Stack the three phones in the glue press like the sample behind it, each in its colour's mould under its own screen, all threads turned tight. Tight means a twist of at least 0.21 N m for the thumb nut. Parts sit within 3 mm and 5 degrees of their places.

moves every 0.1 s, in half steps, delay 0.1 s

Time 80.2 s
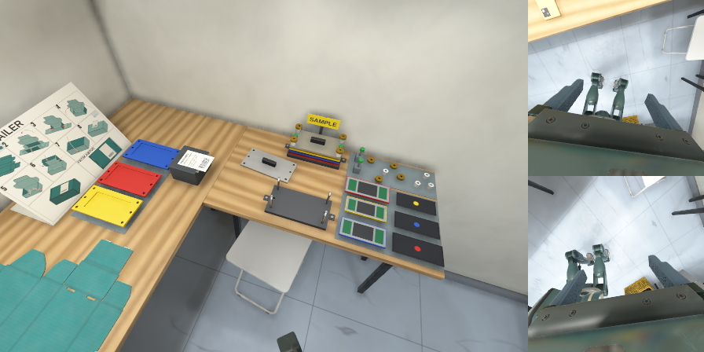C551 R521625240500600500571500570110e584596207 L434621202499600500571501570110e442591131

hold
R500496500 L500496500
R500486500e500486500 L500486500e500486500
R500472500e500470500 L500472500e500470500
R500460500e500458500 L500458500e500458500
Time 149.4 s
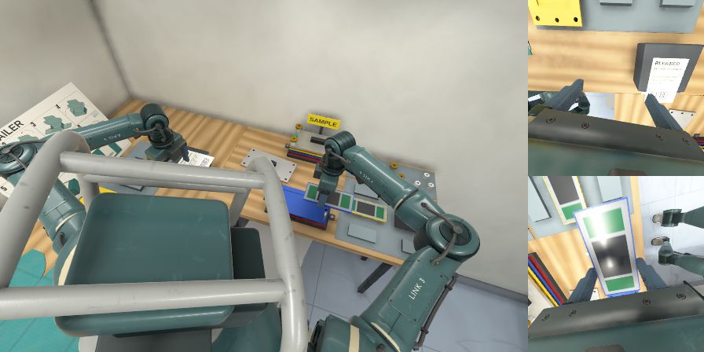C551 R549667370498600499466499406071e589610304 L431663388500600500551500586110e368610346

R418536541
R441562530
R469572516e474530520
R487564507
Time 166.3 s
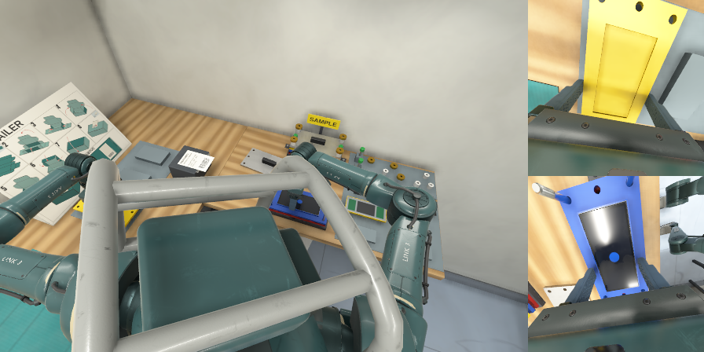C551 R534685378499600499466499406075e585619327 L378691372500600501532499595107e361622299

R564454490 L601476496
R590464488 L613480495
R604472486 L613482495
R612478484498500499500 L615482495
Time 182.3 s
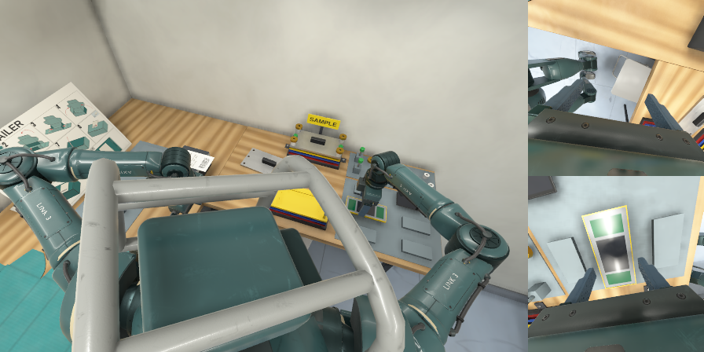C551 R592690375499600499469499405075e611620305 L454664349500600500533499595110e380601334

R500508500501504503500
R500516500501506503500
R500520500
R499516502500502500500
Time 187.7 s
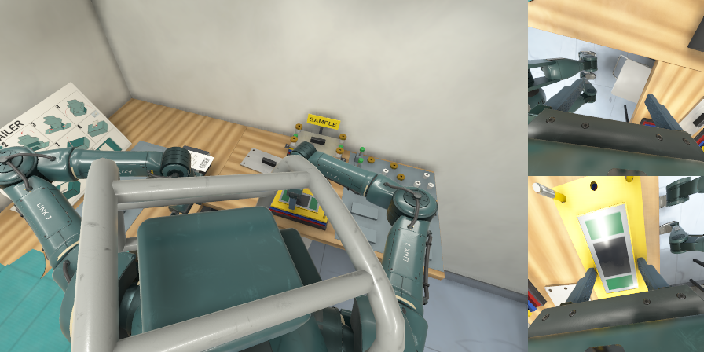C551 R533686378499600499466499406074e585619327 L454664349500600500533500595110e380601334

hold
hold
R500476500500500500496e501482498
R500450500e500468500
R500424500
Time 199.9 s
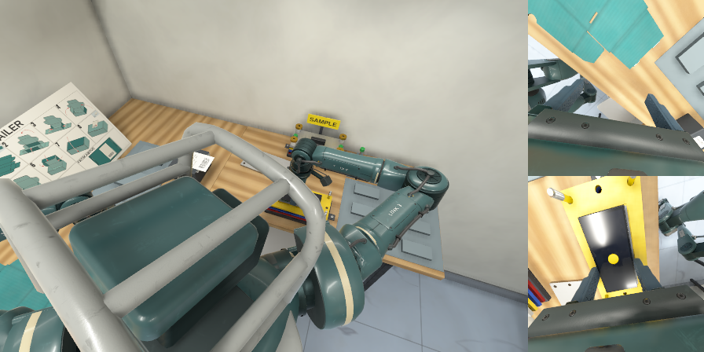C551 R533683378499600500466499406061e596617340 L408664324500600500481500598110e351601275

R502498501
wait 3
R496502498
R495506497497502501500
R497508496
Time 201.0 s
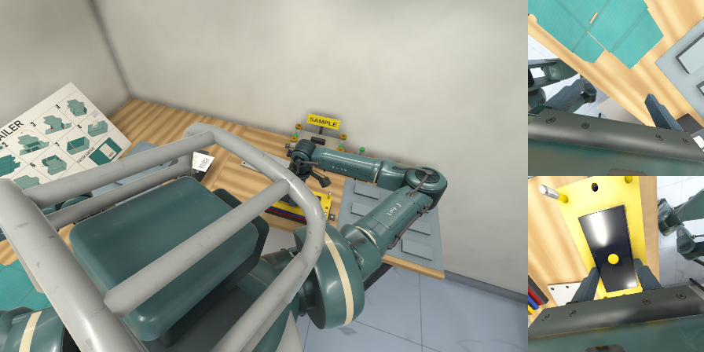C551 R532684378499600498465498406061e596618341 L408664324500600500481500598110e351601275

hold
hold
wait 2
R500500500500500500510
R500500500500500500509
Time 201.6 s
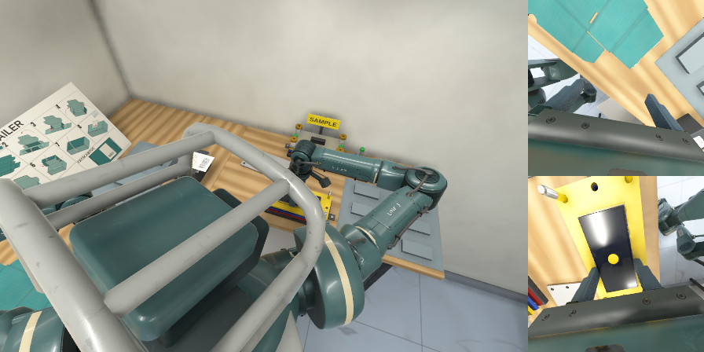C551 R532685378499600498465498406062e596618341 L408664324500600500481500598110e351601275

hold
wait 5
R498480504
R495462509
R489454521
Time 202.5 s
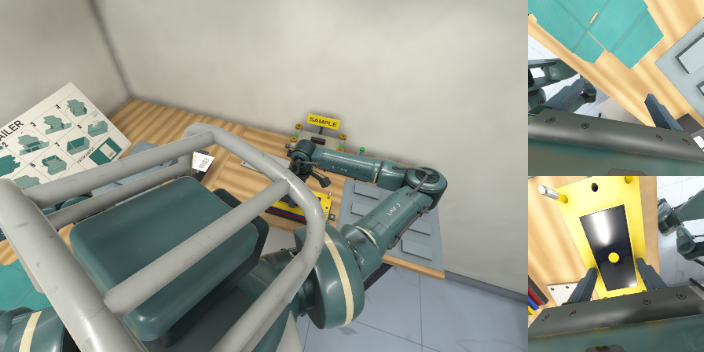C551 R532683378499600498465498406070e596618341 L408664324500600500481500598110e351601275

R482458535500502500500
R470458557500504500500
R460462572500504500500
R454470584500504500500e436480557
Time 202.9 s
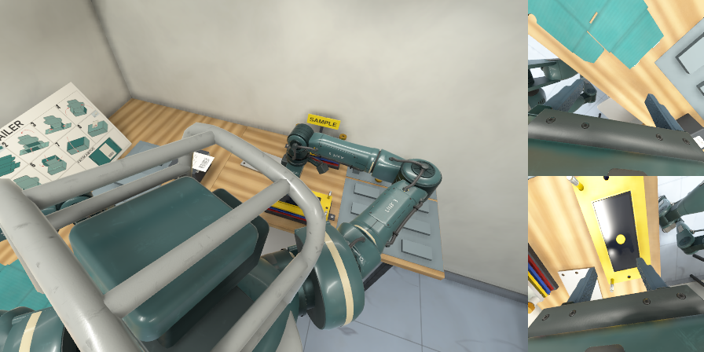C551 R529674386498600498463498407070e591615346 L408664324500600500481500598110e351601275

R453482586500504500500e430482556
R455502587500504500500
R455522587500504500500
R457540583502504501500
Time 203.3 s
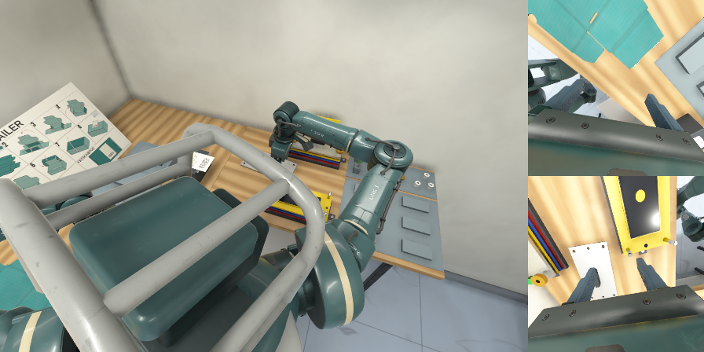C551 R519670404498600498461497408070e577612358 L408664324500600500481500598110e351601275

R457550579503504499500
R461554575503504499500
R465554567500504500500
R473548551
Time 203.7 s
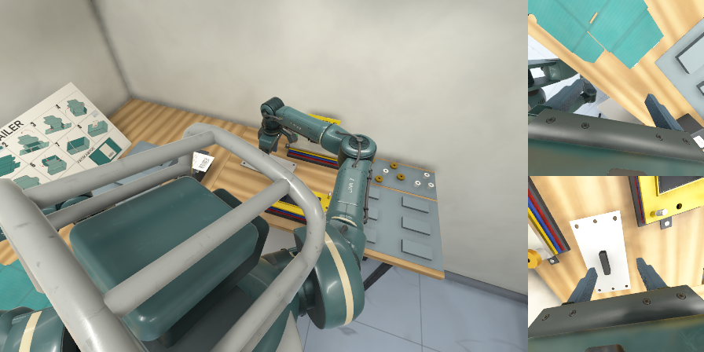C551 R511679421499600498458498409070e560617366 L408664324500600500481500598110e351601275

R482538534
R493522517
hold
hold
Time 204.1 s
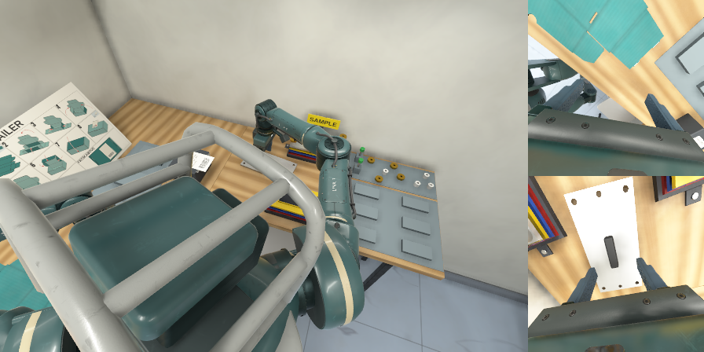C551 R507686429498600498457498410070e549621369 L408664324500600500481500598110e351601275

hold
R500502500
hold
hold
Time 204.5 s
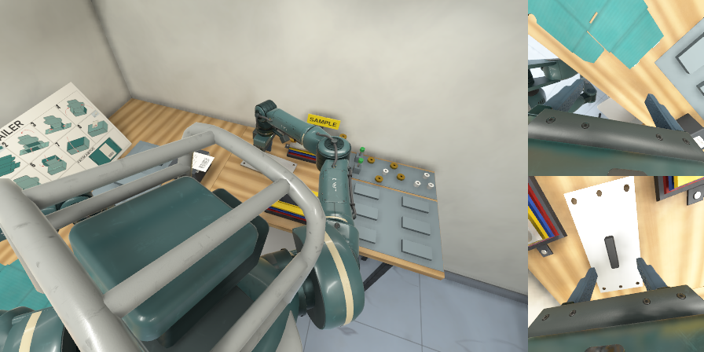C551 R507687429498600499457498410070e549621369 L408664324500600500481500598110e351601275

hold
R501512503502504501460
R503522504502506501460
R503528504502504501460
R502524501500502500500
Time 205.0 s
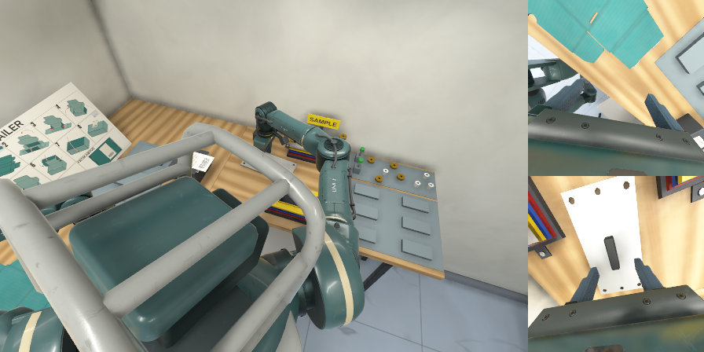C551 R507689429498600499455499411063e549622369 L408664324500600500481500598110e351601275

R500522500
R500520500
hold
R498506499
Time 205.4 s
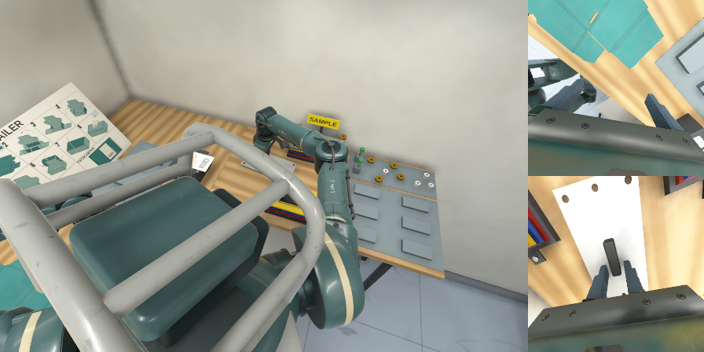C551 R507694430498600499454499411028e548625369 L408664324500600500481500598110e351601275

hold
R500500500
R500500500500500500481
hold
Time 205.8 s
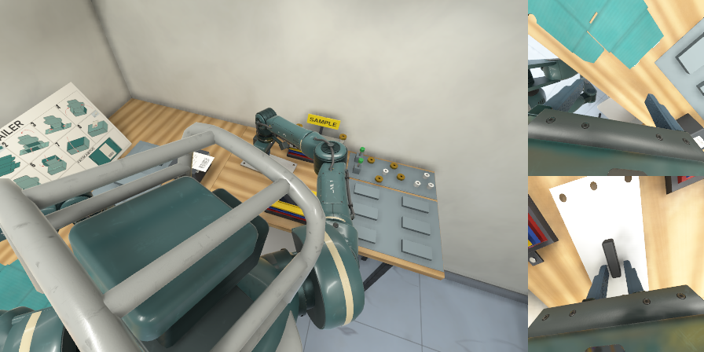C551 R507695429498600499454499411028e548625369 L408664324500600500481500598110e351601275

R500500500
hold
hold
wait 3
R502476496
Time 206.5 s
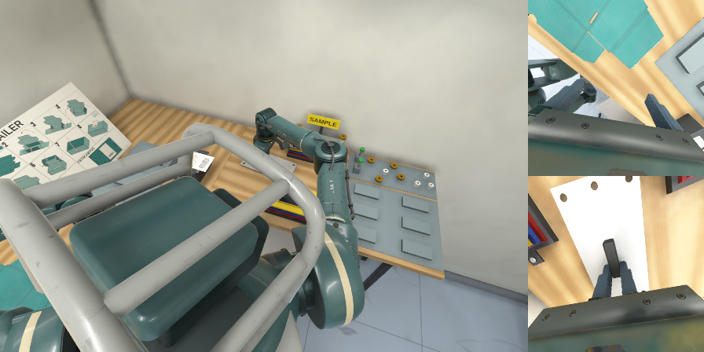C551 R507695430498600500454499411016e548625369 L408664324500600500481500598110e351601275

R506450489
R516424474503498499500
R523414456501496498500
R531412444500496500500
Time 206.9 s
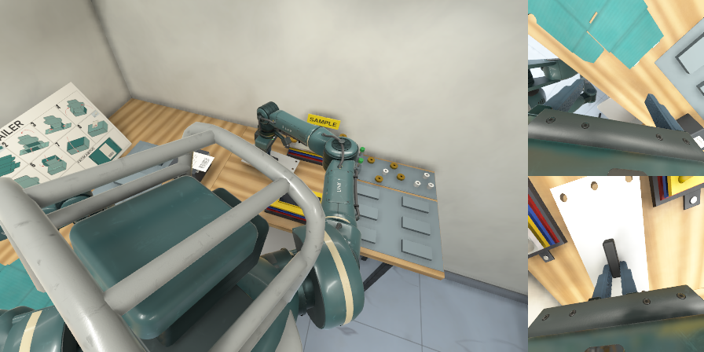C551 R508687427498600500455499411016e554621368 L408664325500600500481500598110e351601275

R533416436500496500500e570456473
R539432425498496499500e575464464
R543450417498494499500e578478457
R549472410498494499500e579488451
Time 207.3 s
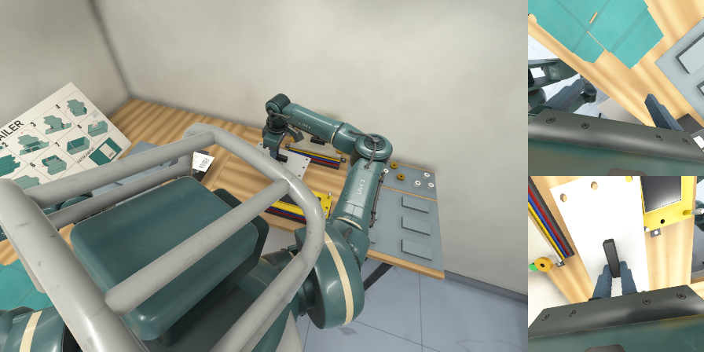C551 R516670411498600500458499409016e569612362 L408664324500600500481500598110e351601275

R551486407498494499500
R550494404498494499500
R548496408500492500500
R543500417498492499500
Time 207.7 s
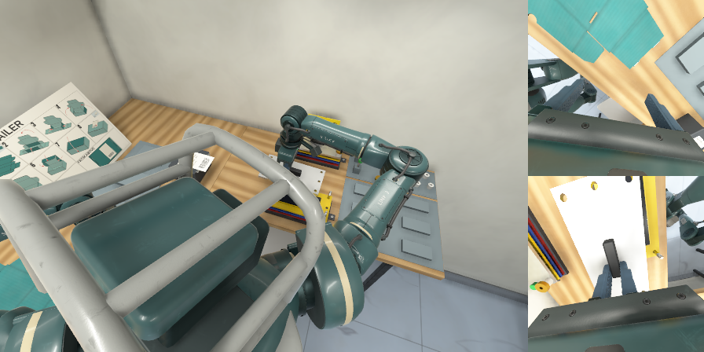C551 R525667394498600499462499408016e586612351 L408664325500600500481500598110e351601275

R536506431498494499500
R524518454
R514526473
R506518489
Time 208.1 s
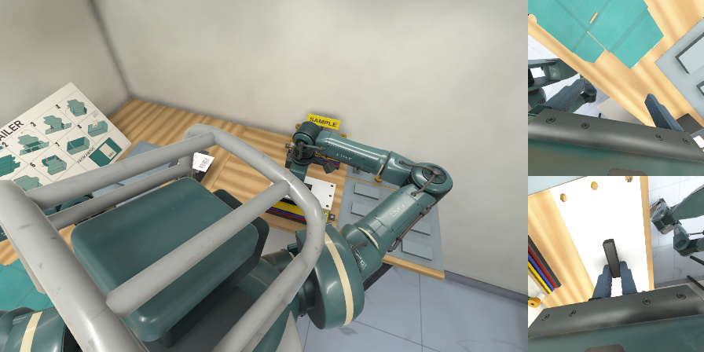C551 R532669379498600499466499406016e596614341 L408664324500600500481500598110e351601275

hold
hold
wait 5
R496498498
R495500497
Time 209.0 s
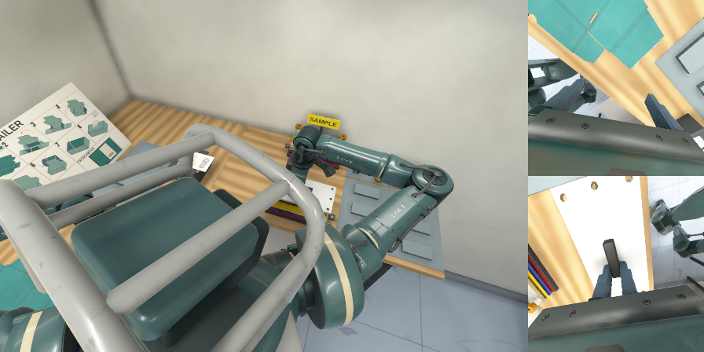C551 R533672378498600499466498406016e597615340 L408664325500600500481500598110e351601275

R497504496
R501508498
R501510498
R500508500
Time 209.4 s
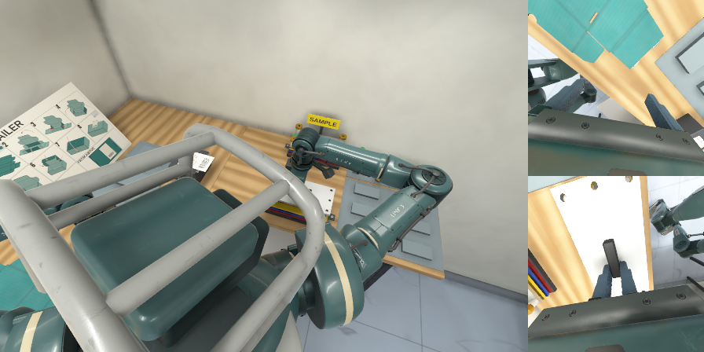C551 R532674377498600499466498406016e596615340 L408664325500600500481500598110e351601275

R500508500
R500508500
R500508500
R498506499
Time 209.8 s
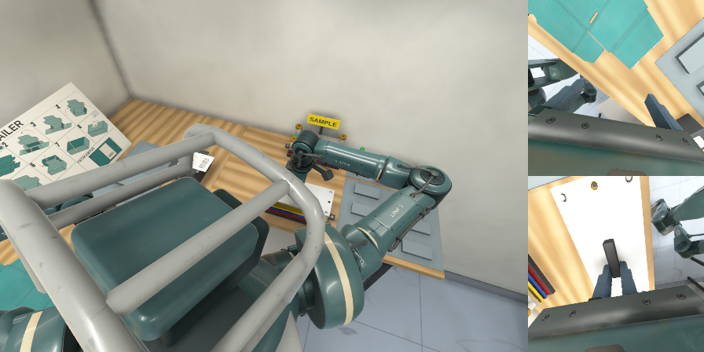C551 R532676378498600499466498406016e596616340 L408664325500600500481500598110e351601275

hold
hold
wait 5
R502498501498500499500
hold
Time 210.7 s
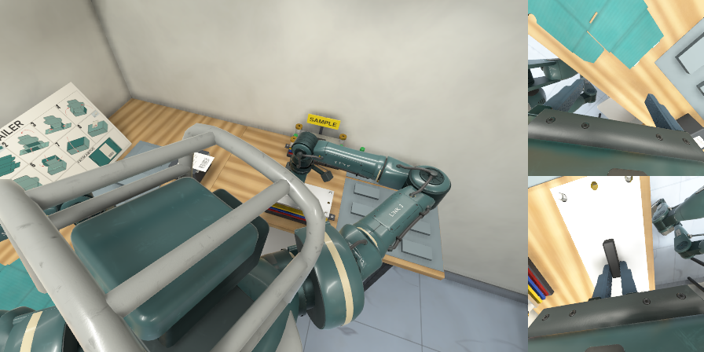C551 R532677378498600499466498406016e596616340 L408664325500600500481500598110e351601275

R502500501
R501502498
R501504498
R500504500
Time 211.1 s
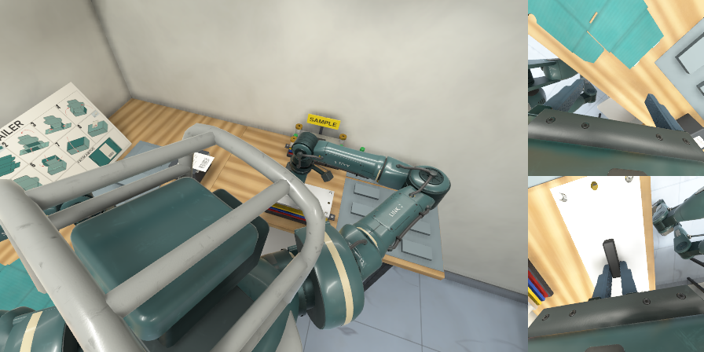C551 R532678378498600498466498406016e596616340 L408664325500600500481500598110e351601275

R500504500
hold
hold
hold
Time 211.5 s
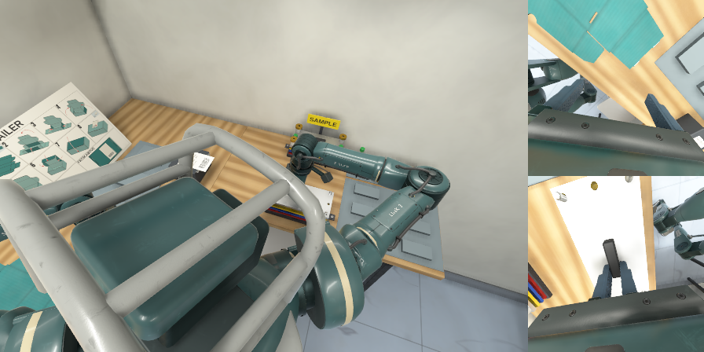C551 R532679378498600498466498406016e596617340 L408664325500600500481500598110e351601275

R500494500
hold
R498494499
R498496499500502500500
hold
R500498500500500500500
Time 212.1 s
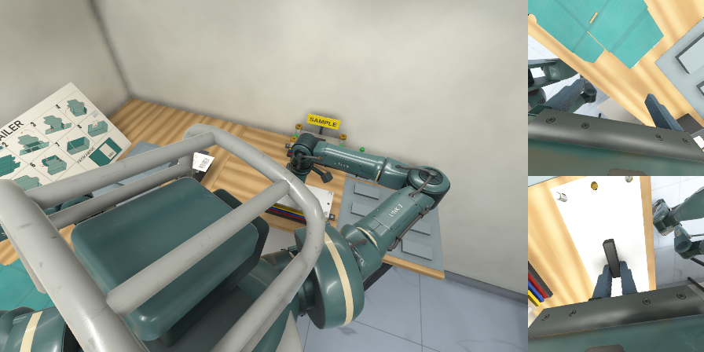C551 R532679378498600498465498406016e596617340 L408664325500600500481500598110e351601275

hold
R500498500500498500500
hold
R501498498
hold
R500498500
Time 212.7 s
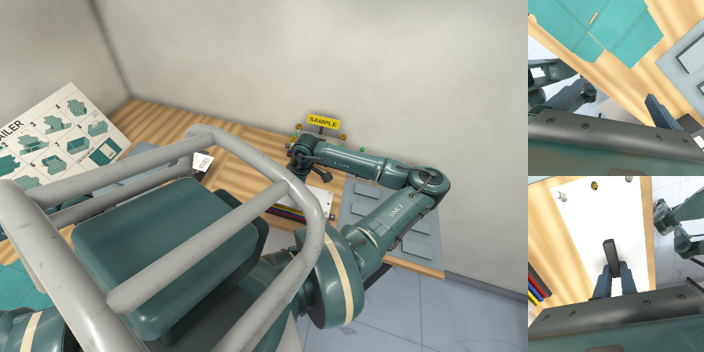C551 R532679378498600498466498406016e596617340 L408664325500600500481500598110e351601275

hold
R500500500
hold
hold
hold
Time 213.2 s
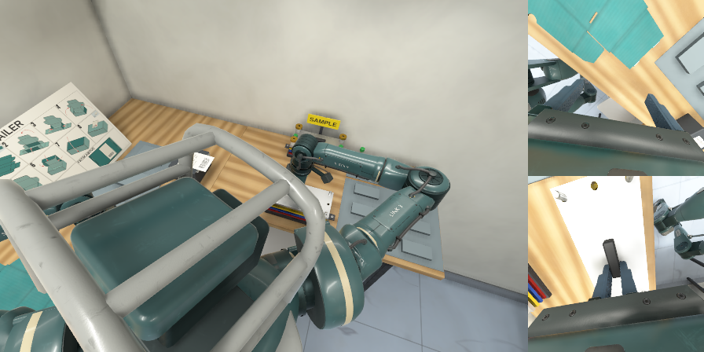C551 R532679378498600498466497406016e596617340 L408664325500600500481500598110e351601275

R498504499501502498500
R498510499
R500510500
R500506500
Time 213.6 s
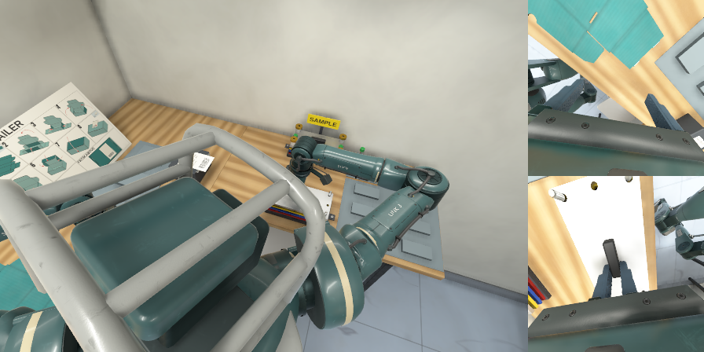C551 R532681378498600499465498406016e596617340 L408664325500600500481500598110e351601275

hold
hold
R500496500
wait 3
R500500500500500500512
hold
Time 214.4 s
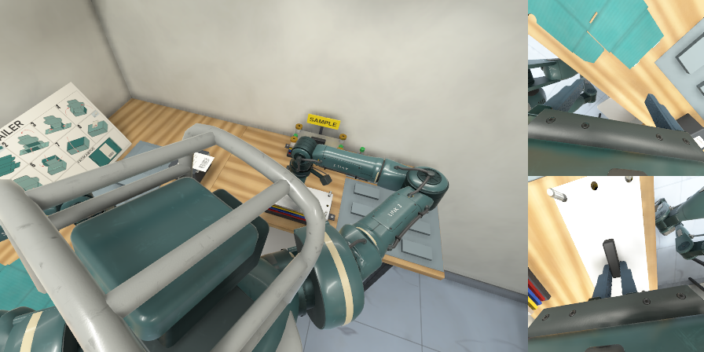C551 R532681378498600499465498406016e596618341 L408664324500600500481500598110e351601275

hold
hold
hold
hold
R501482498
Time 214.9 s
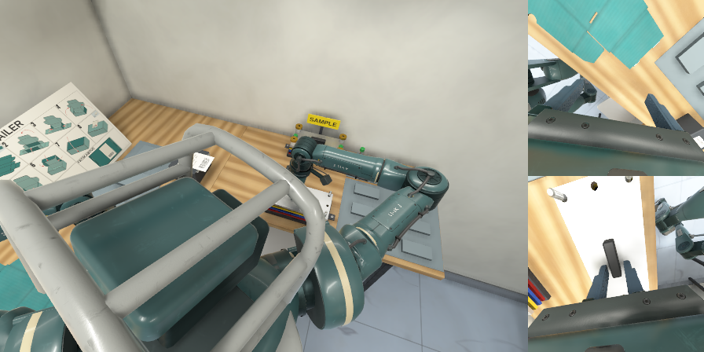C551 R532681378498600499465498406028e596618340 L408664324500600500481500598110e351601275

R501462498
R501444498501500498500
R500440500502500496500
R500444500
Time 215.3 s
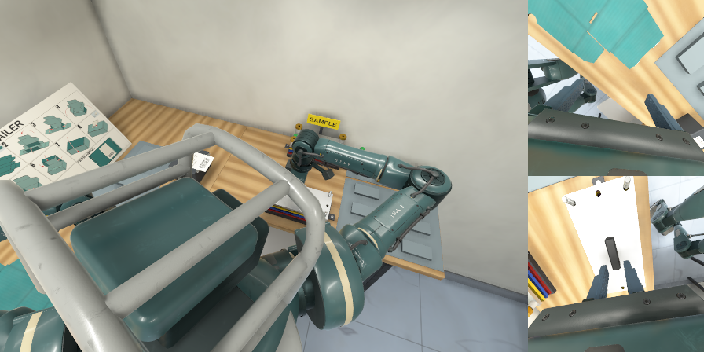C551 R532673377499600499465499406028e596616340 L408664324500600500481500598110e351601275

R500456500501500498500
R502474501
hold
hold
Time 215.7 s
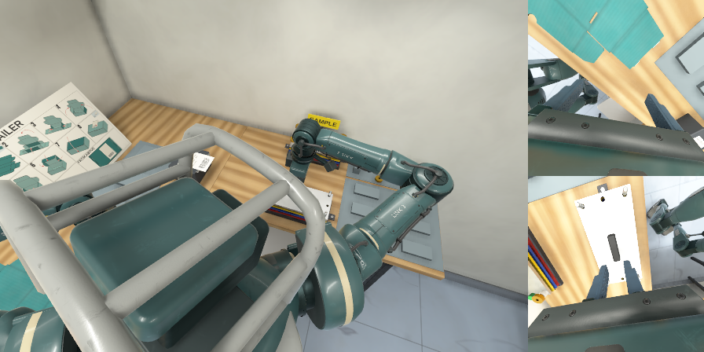C551 R532665378500600500466500406028e596614340 L408664324500600500481500598110e351601275

hold
R500500500 B499498500
B496494501
B491487503
B486479505
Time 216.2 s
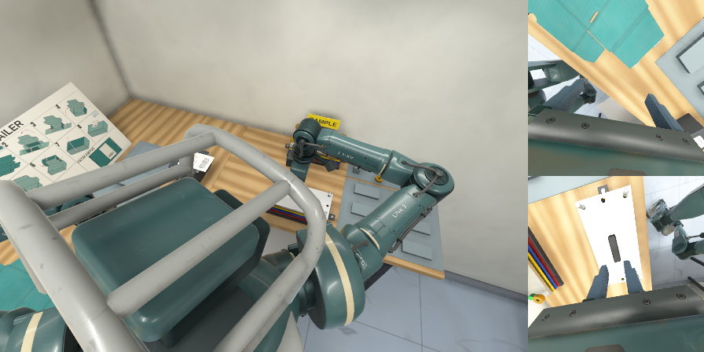C551 R533665377500600500466500406028e597614340 L408664324500600500481500598110e352601275

B481473506
B478469506
B477466506
B476465507
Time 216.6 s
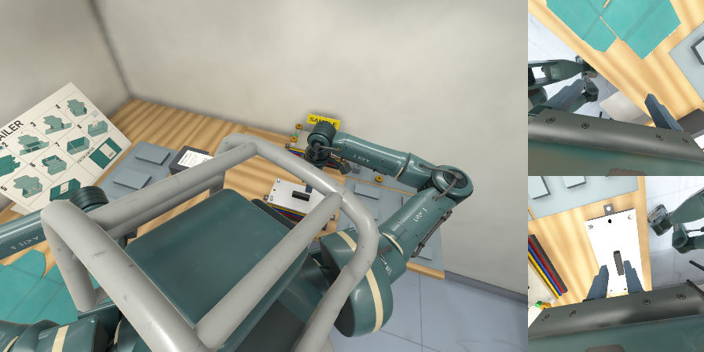C551 R543665374500600500467500406028e608614338 L420664319500600500479500598110e364601269

B477465507
B478468507
B481471506
B484476505
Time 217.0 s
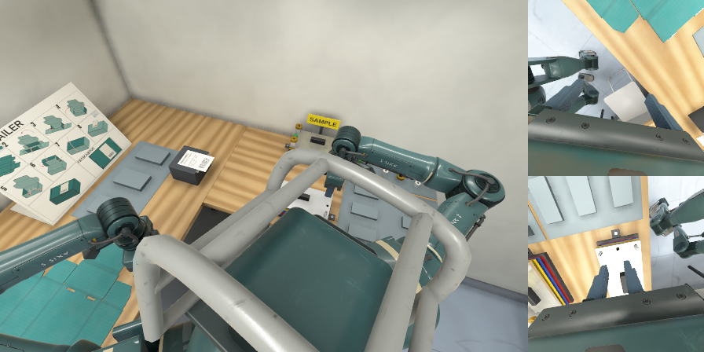C551 R557665371500600500469500405028e623614335 L434664313500600500478500598110e381601261

B488482504
B492490502
hold
B499496501
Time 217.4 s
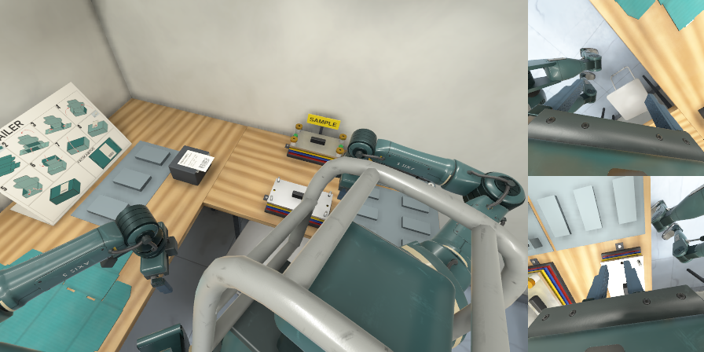C551 R566665369500600500470500405028e632614334 L444664310500600500476500597110e390601257

B499491502
B497484503
B495478504
B494473505
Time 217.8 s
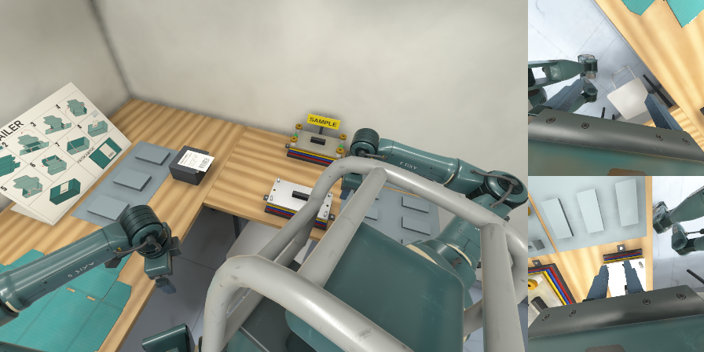C551 R569665369500600500471500404028e635614335 L447664310500600500476500597110e393601257

B493469506
B492466506
B492464506
B492463506
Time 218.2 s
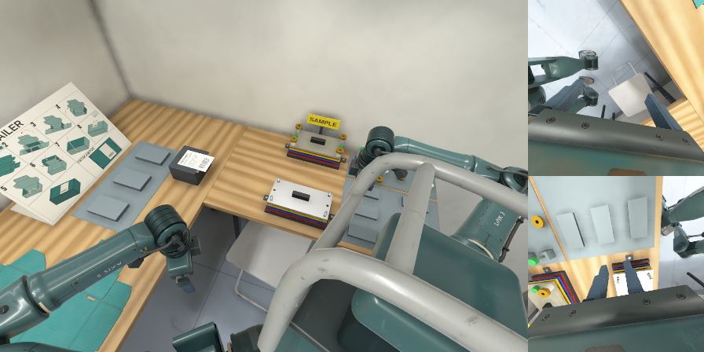C551 R578665371500600500472500404028e646614339 L457664310500600500475500597110e406601257

B492463507
B492465507
B492467506
B493470505
